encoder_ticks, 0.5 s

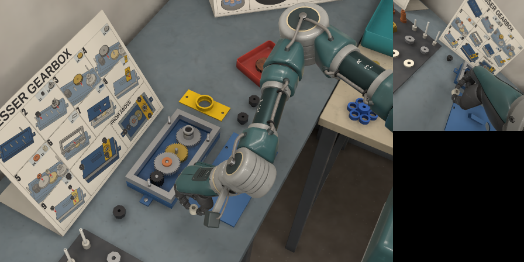R joints 88 27 -103 126 43 -89 104, 443 24 81, 1 0 -100, 100 0 1, 5, tips 15 32 124, 16 60 126, 7 44 66, -10 41 59, -21 41 53. Torso joints 702. Base. Camera 171 486 1043, 30 -53 -79, -87 -50 0
3045,2356,875,3485,2536,1041,3235,5,15,32,124,16,60,126,7,44,66,-10,41,59,-21,41,53,702,0,0,2048

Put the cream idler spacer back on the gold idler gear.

3082,2497,897,3429,2582,1159,3067,0,15,37,123,16,55,124,6,44,66,-10,41,59,-21,40,53,702,0,0,2048
